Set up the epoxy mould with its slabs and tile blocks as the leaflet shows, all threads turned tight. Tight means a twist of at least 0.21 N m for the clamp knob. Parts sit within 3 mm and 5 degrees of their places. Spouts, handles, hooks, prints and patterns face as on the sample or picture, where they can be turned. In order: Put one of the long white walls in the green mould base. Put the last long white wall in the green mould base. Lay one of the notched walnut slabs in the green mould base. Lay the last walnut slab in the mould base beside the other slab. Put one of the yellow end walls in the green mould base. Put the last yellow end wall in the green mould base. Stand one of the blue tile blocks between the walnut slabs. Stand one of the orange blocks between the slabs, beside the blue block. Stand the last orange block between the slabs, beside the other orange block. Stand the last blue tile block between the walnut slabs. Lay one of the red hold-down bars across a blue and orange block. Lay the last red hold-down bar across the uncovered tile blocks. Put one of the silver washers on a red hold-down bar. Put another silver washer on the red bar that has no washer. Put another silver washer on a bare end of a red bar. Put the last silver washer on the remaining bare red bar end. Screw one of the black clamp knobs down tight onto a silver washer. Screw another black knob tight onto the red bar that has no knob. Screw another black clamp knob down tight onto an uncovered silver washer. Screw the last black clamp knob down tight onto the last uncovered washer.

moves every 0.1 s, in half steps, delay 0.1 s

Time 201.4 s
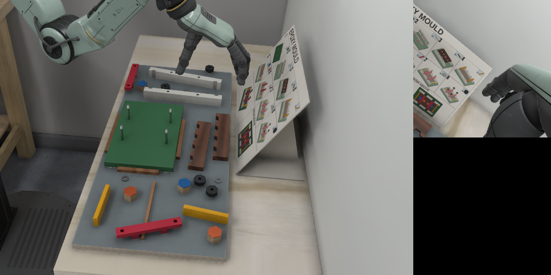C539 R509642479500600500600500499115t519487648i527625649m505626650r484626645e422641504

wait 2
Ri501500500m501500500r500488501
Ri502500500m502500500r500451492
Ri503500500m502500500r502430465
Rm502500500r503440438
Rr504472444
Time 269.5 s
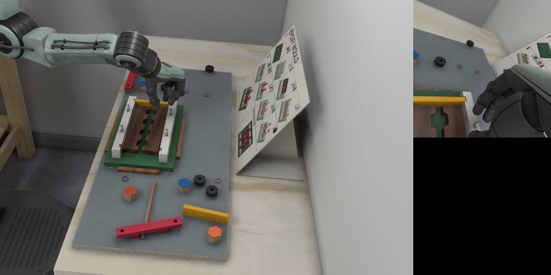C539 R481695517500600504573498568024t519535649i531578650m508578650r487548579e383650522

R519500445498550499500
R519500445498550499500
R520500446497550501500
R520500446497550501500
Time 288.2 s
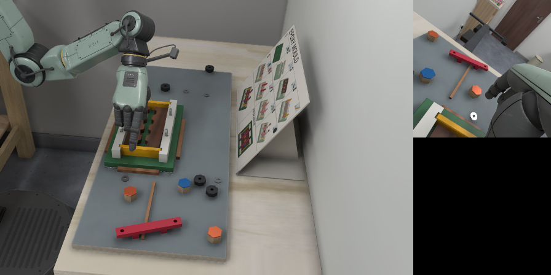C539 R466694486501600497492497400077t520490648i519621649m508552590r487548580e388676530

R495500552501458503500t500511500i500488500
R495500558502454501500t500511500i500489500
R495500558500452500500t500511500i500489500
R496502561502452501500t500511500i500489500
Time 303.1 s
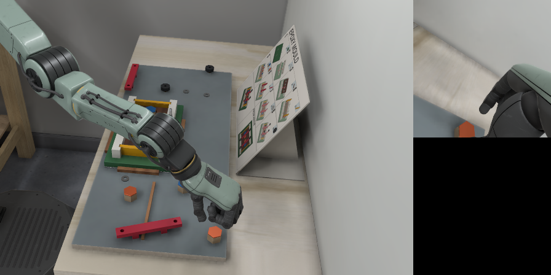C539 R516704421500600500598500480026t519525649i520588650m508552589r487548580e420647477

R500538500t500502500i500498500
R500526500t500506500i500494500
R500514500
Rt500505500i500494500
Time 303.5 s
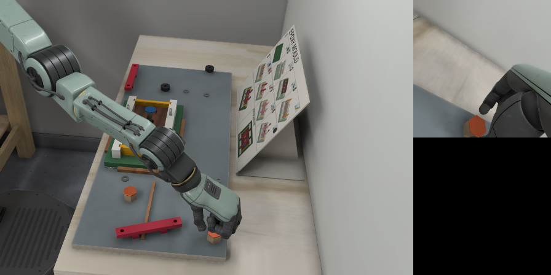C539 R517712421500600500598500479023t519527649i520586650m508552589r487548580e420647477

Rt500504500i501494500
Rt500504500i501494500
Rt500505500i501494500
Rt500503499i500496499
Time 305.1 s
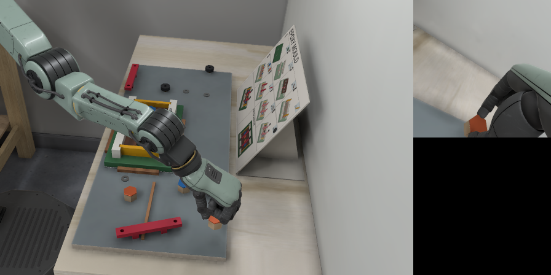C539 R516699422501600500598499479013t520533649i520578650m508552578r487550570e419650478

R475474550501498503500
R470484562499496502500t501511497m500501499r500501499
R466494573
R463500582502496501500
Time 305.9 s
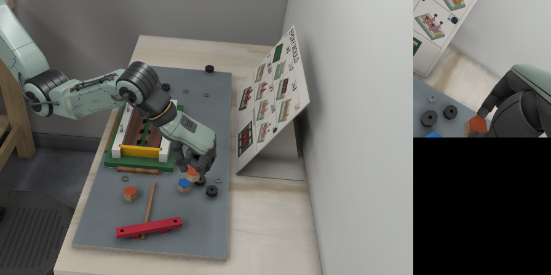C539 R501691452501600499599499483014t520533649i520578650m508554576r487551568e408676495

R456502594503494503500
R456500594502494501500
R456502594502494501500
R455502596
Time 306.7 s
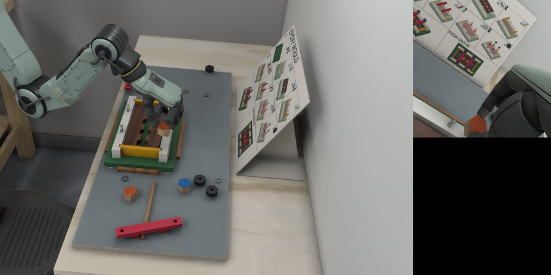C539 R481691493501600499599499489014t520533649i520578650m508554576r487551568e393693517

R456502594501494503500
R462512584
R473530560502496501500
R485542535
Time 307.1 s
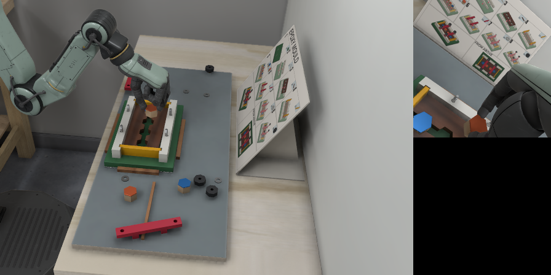C539 R472692513500600499600500492014t520533649i520578650m508554576r487551568e385698526

R493544512
R499536502
R500520500
hold
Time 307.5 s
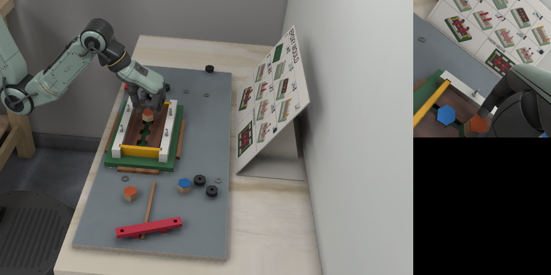C539 R470701517500600500600500494014t520533649i520578650m508554576r487551568e377701530

hold
hold
R497504501500502500500
R497508501500504500500
R497510501
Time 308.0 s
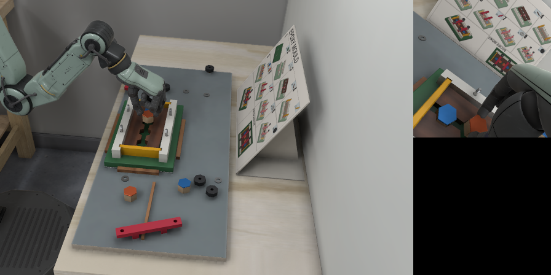C539 R469702517500600500600500493014t520533649i520578650m508554576r487551568e376702530

R499510502
R500512500
R500512500
hold
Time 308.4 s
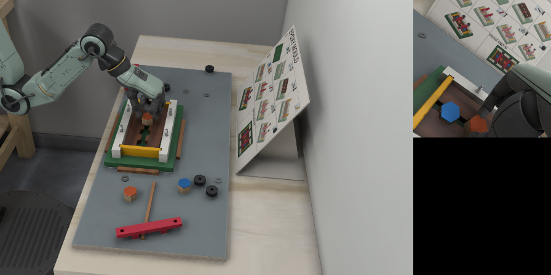C539 R469705518500600500600500492014t520533649i520578650m508554576r487551568e374702531

hold
hold
R502502501
R504504500500502500500
R502506501
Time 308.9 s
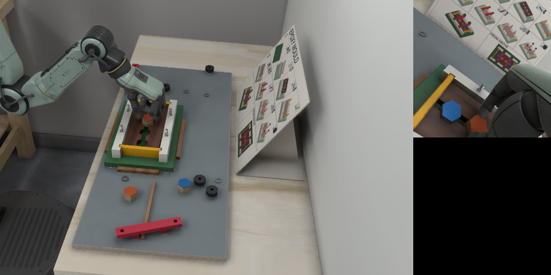C539 R469706518500600500600500491014t520533649i520578650m508554576r487551568e374702531

R500508500t501508498i501492498
Rt500503500i500497500
R498500499t500499500i500501500
hold
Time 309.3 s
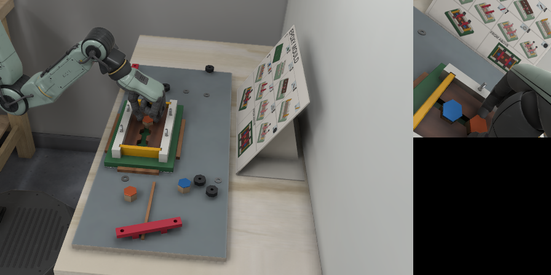C539 R469707518500600500600500491015t519532649i520578651m508554576r487551568e373703531

Ri500501500
Rt500499500i500501500
Rt500497500i499503500
Rt500493500i499508500m500499504r500499503
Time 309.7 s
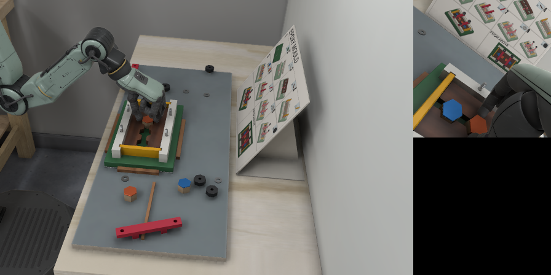C539 R469707518500600500600500491017t519531649i520580650m508554576r487551568e373703531

Rt500495500i499506500m500498508r500498507
Rt500498500m500498509r500497508
Rm500500507r500498508
R500496500m500500503
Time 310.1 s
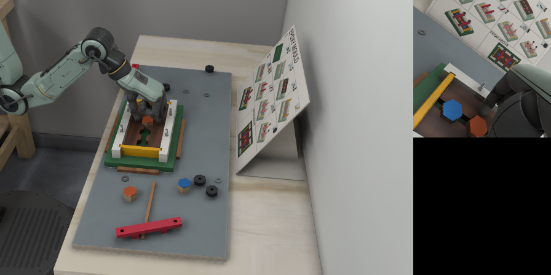C539 R469707518500600500600500491024t519526649i519587650m508551584r487549575e373703531

R500476500m500500503r500500503
R500456496m500500503
R498448471500496500500t500499500i500501500r500500501
R496450443500494500500m500501502
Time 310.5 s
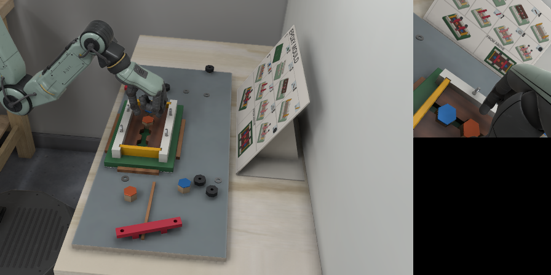C539 R469700517500600500600500492024t519526649i519587650m508551588r487548579e376702530

R494468414502492501500
R492490397501488503500
R492500392499488502500
R491500394498488499500
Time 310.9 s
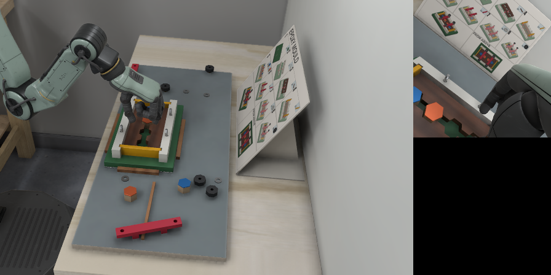C539 R468695497500600501600500499026t519525649i519588650m508552589r487548579e383699521

R489498393498490499500
R489500393500490500500
R492500392500488500500
R491502394500488500500
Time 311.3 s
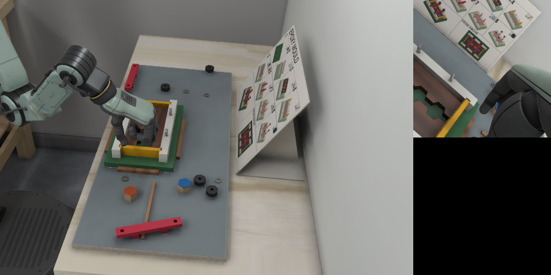C539 R466695473500600501600500508026t519525649i519588650m508552589r487548579e385695508

R491510400498490499500
R493518412498492499500
R496530443
R498538476498498499500
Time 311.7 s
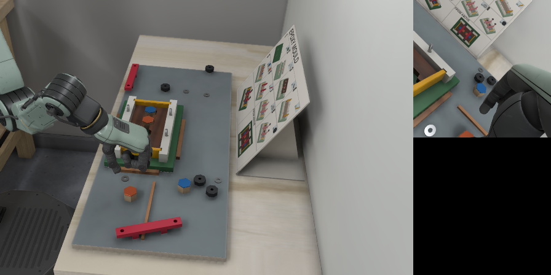C539 R464699451500600501599500516026t519525649i519588650m508552589r487548579e387689494

R500526496
hold
R499500502
hold
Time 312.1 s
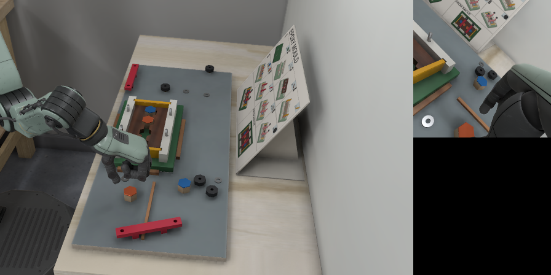C539 R464702451500600500599500516026t519525649i519588650m508552589r487548579e386689495

hold
hold
R500502500
Re499494504
Re496488505
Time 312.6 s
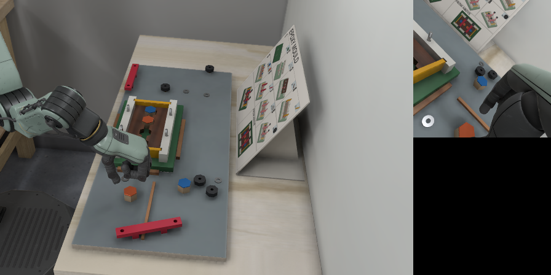C539 R464703451500600500599500516026t519525649i519588650m508552589r487548579e385689496

Re495484507
Re493482508
Re492478510
Re492476510
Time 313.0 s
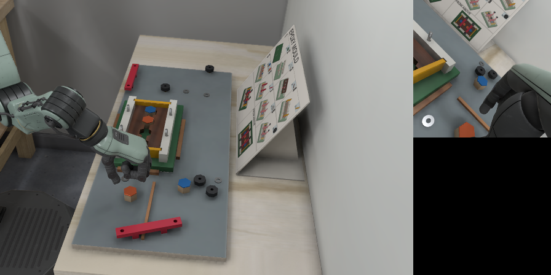C539 R464703451500600500599500516026t519525649i519588650m508552589r487548579e384686497

Re492474510
Re491472512
Re491470512
Re491468512
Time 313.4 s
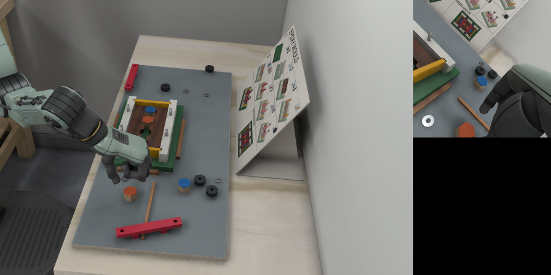C539 R464703451500600500599500516026t519525649i519588650m508552589r487548579e382679499

Re491466512
Re491466512
Re492466510
Re493466508
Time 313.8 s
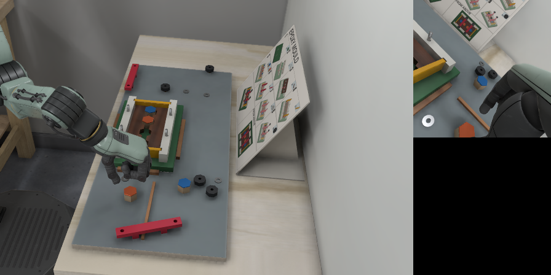C539 R464703451500600500599500516026t519525649i519588650m508552589r487548579e381673501

Re493466508
Re493466508
Re495464509
Re495462507
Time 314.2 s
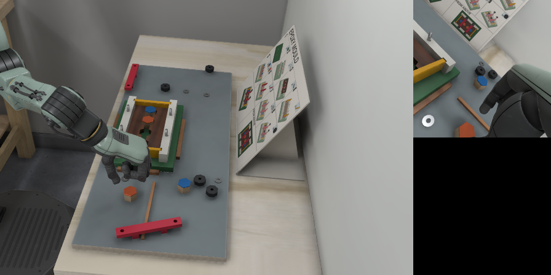C539 R464703451500600500599500516026t519525649i519588650m508552589r487548579e379665503

Re495462507
Re496462505
Re496468505
Re497474503
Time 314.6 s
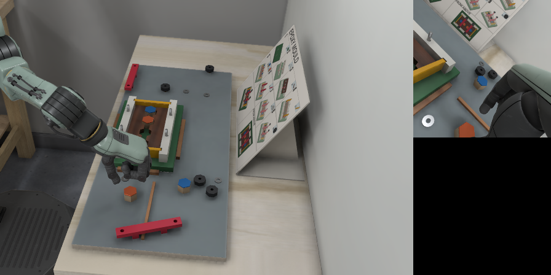C539 R464703451500600500599500516026t519525649i519588650m508552589r487548579e378657504

R499498502e499478504
Re499482502
hold
Re500490500
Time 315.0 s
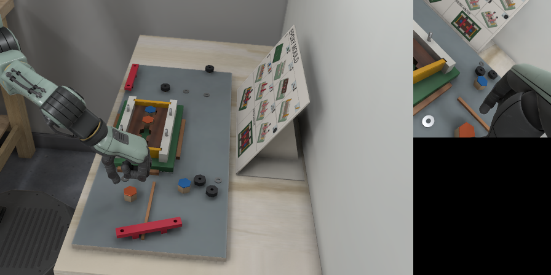C539 R464703451500600500599500516026t519525649i519588650m508552589r487548579e378651504

hold
hold
hold
hold
R500516500500498500500
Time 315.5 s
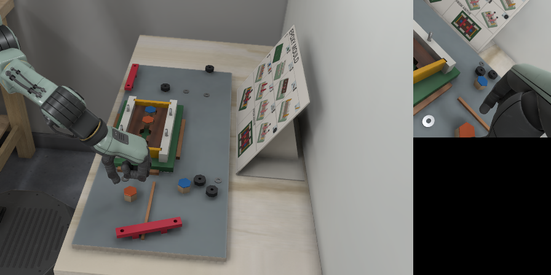C539 R464703451500600500599500516026t519525649i519588650m508552589r487548579e377650505

R501536498499496502500
R501542498
R500536500t500502500i500496500
R500524500t500506500i501493500
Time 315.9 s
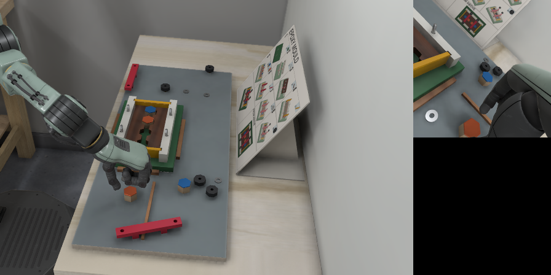C539 R464709450499600500598501518026t519525649i519588650m508552589r487548579e378650504

R500512500i501493500
Rt500505500i501493500
Rt500504500i500493500
R500500500t500504500i500493500
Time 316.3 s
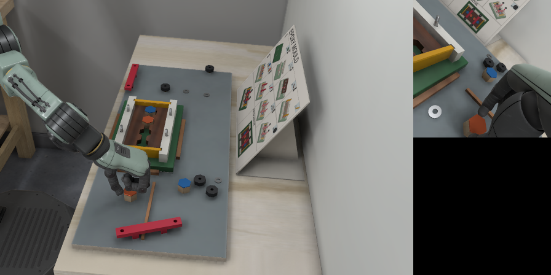C539 R464712451499600500598501518017t519531649i520581651m508552589r487548579e378650504

Rt500501500i500497499
Rt500505499i501494498m500500499r500500499
Rt501509498i502491497m500500496r500500496
Rt501511497i502490497
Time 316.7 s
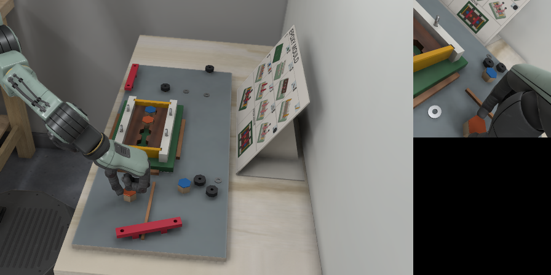C539 R464712450499600500598501518015t519531649i520577650m508552589r487548579e378650504

Rt501512497i501489497m500500496r500500496
Rm500500496r500500497
Rm500500496r500500497
R500496500m500500496r500501497
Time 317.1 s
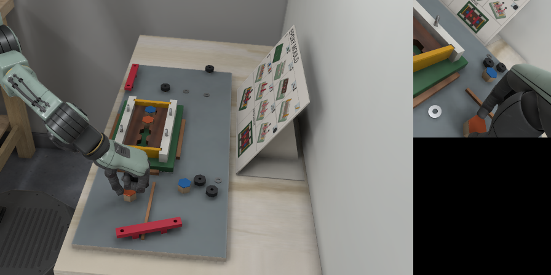C539 R464712450499600500598501518013t519532649i521576650m508553584r487548574e378650504

R500476500m500500496r500501497
R501452503
R502426507m500500497r500501497
R502412518500502500500
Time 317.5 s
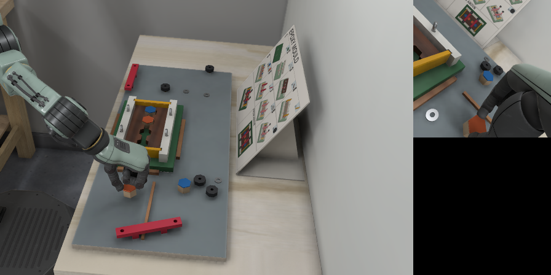C539 R464707451499600500598501518013t519532649i521576650m508553579r487549571e378650504

R504426551500508500500m500501497r500501498
R507452584500512500500
R508476603500514500500r500502499
R510492611502514501500
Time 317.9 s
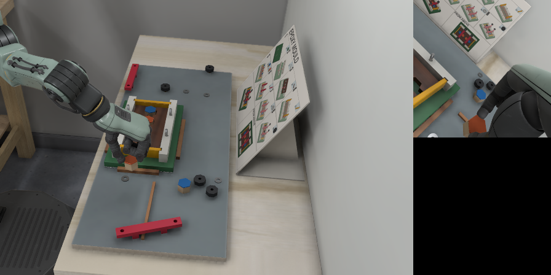C539 R465691464500600499599500511014t519532649i521576650m509554576r487550568e373654515

R511502611502514501500
R510502609500514500500
R510502609500514500500
R510504604503514499500
